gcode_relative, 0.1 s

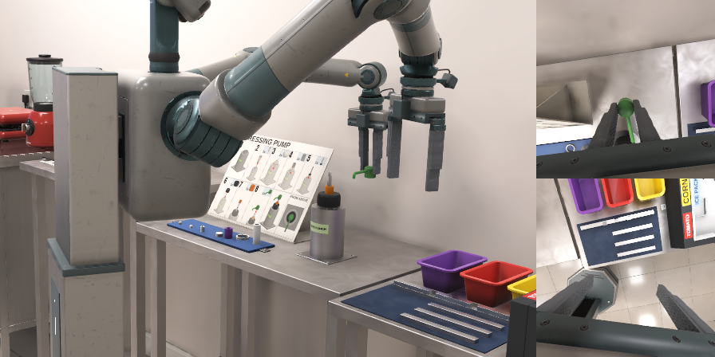R 479 -313 318, 0 0 -100, 0 -100 0, 128. L 708 227 231, 6 2 -100, 35 -94 0, 31. Base. Camera -384 -1582 602, 39 90 -19, 92 -39 3

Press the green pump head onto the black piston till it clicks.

T2 G91 G1 X-19.5 Y-3.5 Z12.6 A0.0 B0.0 C0.0 S21.9
